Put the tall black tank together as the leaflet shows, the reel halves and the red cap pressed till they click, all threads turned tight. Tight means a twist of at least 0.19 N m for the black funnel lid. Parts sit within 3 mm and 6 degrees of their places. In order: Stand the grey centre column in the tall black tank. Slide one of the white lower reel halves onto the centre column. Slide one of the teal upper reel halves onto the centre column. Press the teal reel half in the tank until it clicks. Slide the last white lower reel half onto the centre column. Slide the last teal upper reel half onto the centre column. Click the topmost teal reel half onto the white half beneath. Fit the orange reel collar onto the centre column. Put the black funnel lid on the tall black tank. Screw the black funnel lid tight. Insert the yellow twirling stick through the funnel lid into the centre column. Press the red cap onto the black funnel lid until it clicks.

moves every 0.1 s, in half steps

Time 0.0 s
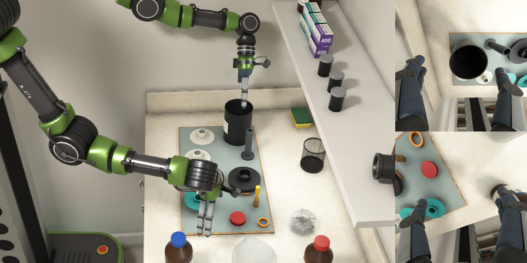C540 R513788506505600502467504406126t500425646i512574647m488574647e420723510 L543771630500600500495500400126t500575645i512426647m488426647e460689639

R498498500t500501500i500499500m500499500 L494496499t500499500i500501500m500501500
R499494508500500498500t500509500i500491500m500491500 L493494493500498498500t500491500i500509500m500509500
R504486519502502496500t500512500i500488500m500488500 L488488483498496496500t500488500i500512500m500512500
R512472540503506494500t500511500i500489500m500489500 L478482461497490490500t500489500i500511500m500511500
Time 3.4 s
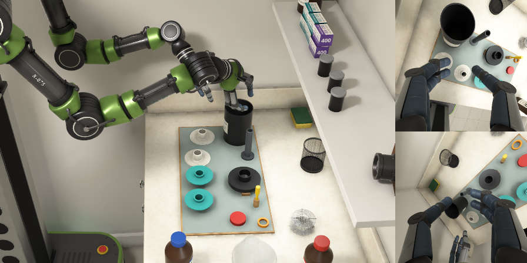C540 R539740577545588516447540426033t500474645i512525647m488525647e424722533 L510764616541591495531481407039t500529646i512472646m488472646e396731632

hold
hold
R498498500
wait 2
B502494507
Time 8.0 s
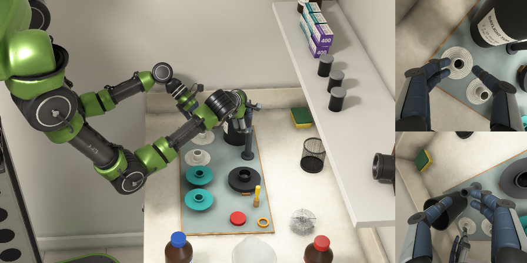C540 R544779597537588529473540412033t500474645i512525647m488525647e450760518 L505803625540591509560481422039t500529646i512472646m488472646e392770603

hold
hold
hold
R498502499496500505500
R501504503493500510500
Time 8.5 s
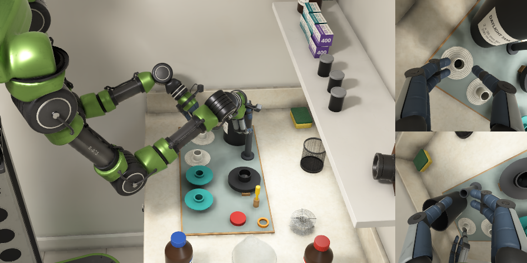C540 R544780597537588529473540412033t500474645i512525647m488525647e450761519 L505803625540591509560481422039t500529646i512472646m488472646e392772603

R504510506484500519500
R507514508478500527500
R511518510474500532500
R511518510472500536500 L498500499
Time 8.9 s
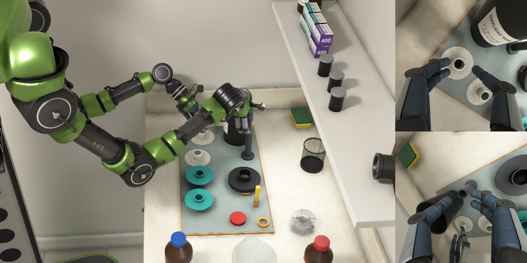C540 R545782598525595519469527409033t500474645i512525647m488525647e457756524 L505804625540591509560481422039t500529646i512472646m488472646e392772603

R512520508471498537500
R510522507472498536500
R506524505477500529500
R504526502483500521500
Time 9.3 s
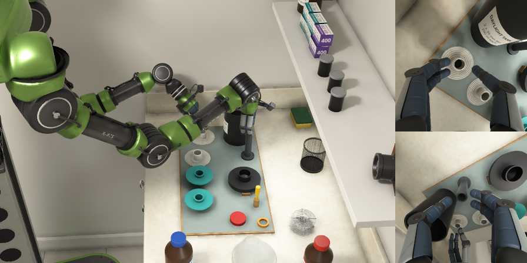C540 R547786599505600504466506406033t500474645i512525647m488525647e468745531 L505804625540591509560481422039t500529646i512472646m488472646e392772603

R502524501
R498518499
R498512499499500502500
hold
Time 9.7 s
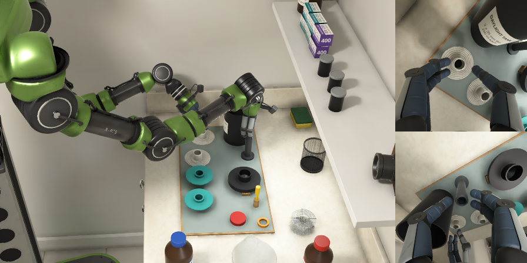C540 R547790600500600500466500406033t500474645i512525647m488525647e470742533 L505804625540591509560481422039t500529646i512472646m488472646e392772603

R499502497
hold
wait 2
Rt500504500i500496500m500496500
R498496499t500505500i500495500m500495500
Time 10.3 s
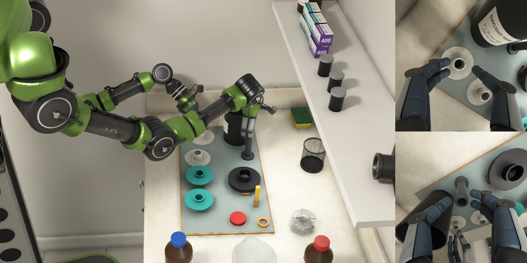C540 R547790599500600500466500406032t500475645i512524647m488524647e470742533 L505804625540591509560481422039t500529646i512472646m488472646e392772603

Rt500505500i500495500m500495500
Rt500505500i500495500m500495500
Rt500505500i500495500m500495500
Rt500505500i500495500m500495500
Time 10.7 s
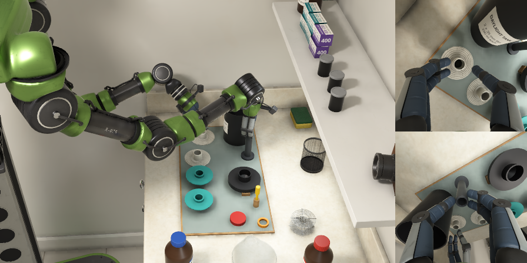C540 R547790600500600500466500406019t500481645i512518647m488518647e470742533 L505804625540591509560481422039t500529646i512472646m488472646e392772603

R499498497t500505500i500495500m500495500
Rt500501500i500499500m500499500
Rt500506497i500496498m500496498
R498496499t500511495i500492497m500492497
R498482499t500513494i500490496m500490496
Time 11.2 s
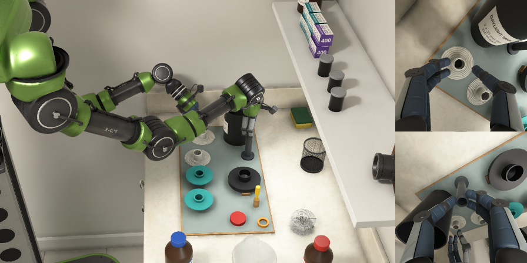C540 R547790600500600500466500406015t500484645i512517647m488516647e470742533 L505804625540591509560481422039t500529646i512472646m488472646e392772603

R498460499
R497424501t500511496i500489496m500490496
R496390505
R496366509
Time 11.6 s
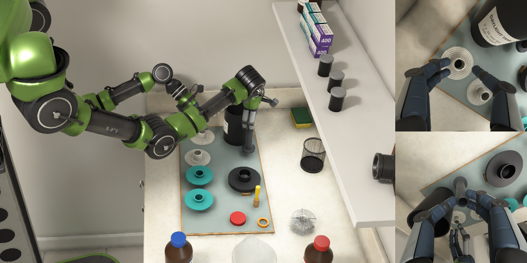C540 R547780600500600500466501406014t500485644i512516647m488516646e471740534 L505804625540591509560481422039t500529646i512472646m488472646e392772603

R492356512
R492352516
R489354524
R485370541
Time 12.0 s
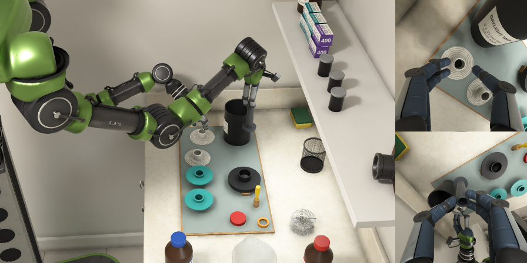C540 R547757603500600500466501406014t500484645i512516646m488516646e475733539 L505804625540591509560481422039t500529646i512472646m488472646e392772603

R477394562
R470436587
R465476603
R466512595
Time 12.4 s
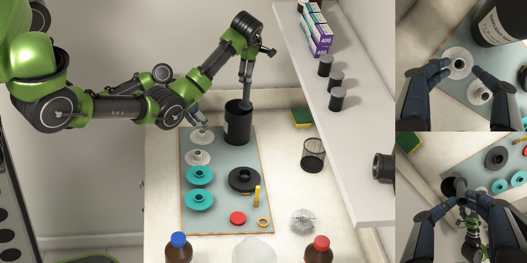C540 R543744615500600500466500406014t500484645i512516646m488516646e476723547 L505804625540591509560481422039t500529646i512472646m488472646e392772603

R475534572
R484536543
R492528523
R494516508
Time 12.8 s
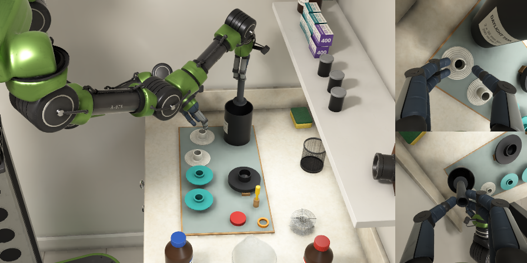C540 R540750625500600500466500406014t500484645i512516646m488516646e474721552 L505804625540591509560481422039t500529646i512472646m488472646e392772603

hold
hold
R499500497
R499500497
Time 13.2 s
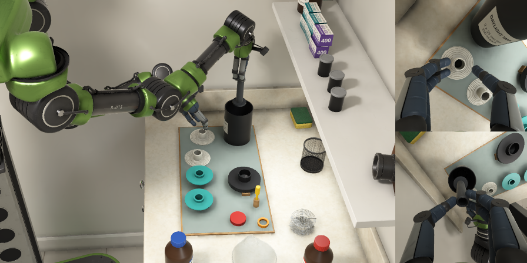C540 R539751626500600500466500406014t500484645i512516646m488516646e474721552 L505804625540591509560481422039t500529646i512472646m488472646e392772603

hold
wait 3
R498498495
hold
hold
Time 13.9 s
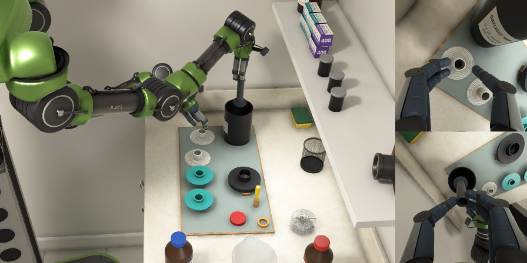C540 R540751626500600500466500406014t500484645i512516646m488516646e474721552 L505804625540591509560481422039t500529646i512472646m488472646e392772603

hold
R495508496496500500500 L499500497500500504500
R495524496492500503500 L502502496498500510500
R495556497492500503500 L506508496495500520500
R496586498 L508512497493500530500
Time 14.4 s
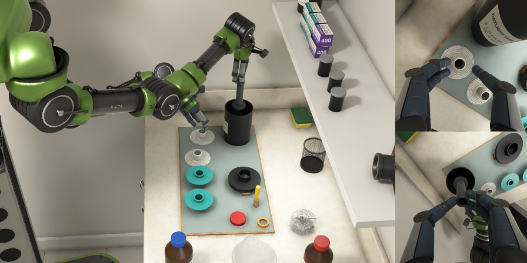C540 R539755626499600497466497406014t500484645i512516646m488516646e474721552 L505804625536593507560483422039t500529646i512472646m488472646e394771604

R497612496 L510516498492498536500
R499622497 L510518498492498540500
R497622496 L510520498491498542500
R497616496501500498500 L508520497493500539500
